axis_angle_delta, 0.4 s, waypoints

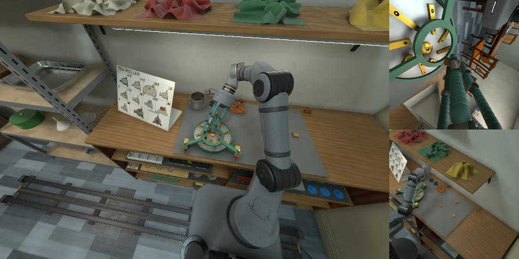R 426 184 132, -61 32 -73, -72 -60 34, 30. Base. Camera 12 182 675, 58 11 -81, 18 -98 0

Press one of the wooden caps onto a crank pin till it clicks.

position: -4.8 6.7 0.9; rotation: 0.37 0.91 -0.21 17.1; gripper: 1.8
base: 0.0 0.0 0.0
